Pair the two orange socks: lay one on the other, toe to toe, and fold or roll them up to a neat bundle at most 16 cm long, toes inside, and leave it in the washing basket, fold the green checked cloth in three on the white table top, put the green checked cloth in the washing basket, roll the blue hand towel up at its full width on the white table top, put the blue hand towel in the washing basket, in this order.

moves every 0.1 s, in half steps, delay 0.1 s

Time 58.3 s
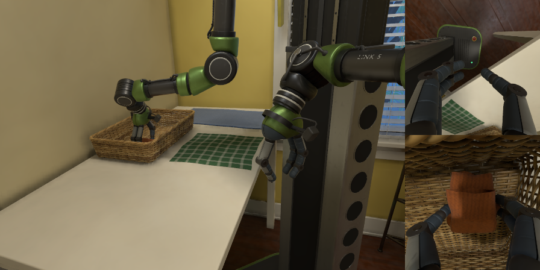C521 R439597504500600500465501406076t500453646i512546647m488546647e515523474 L541572386502600502409502459030t500524645i512477647m488477647e592501316

R501444502
R503408501
R503384496
R505382484500494500500
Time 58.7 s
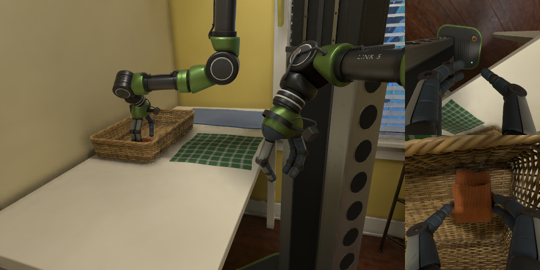C521 R438585504500600501465501406076t500453646i512546647m488546647e517524473 L541572386502600502409502459030t500524645i512477647m488477647e592501316

R506396465500486500500
R510430434500472500500
R514464404500460500500
R522492380499450498500
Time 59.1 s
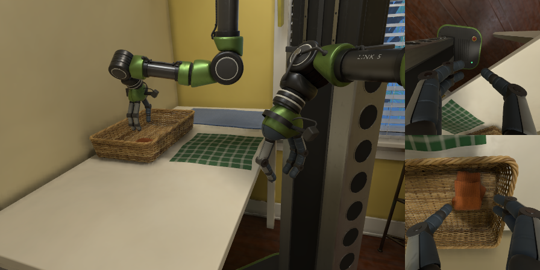C521 R440572496500600501476501403076t500453646i512546647m488546647e521524473 L541572386502600502409502459030t500524645i512477647m488477647e592501316

R531508368499442498500
R541514365499438498500
R553516365497436499500
R564516369497434499500
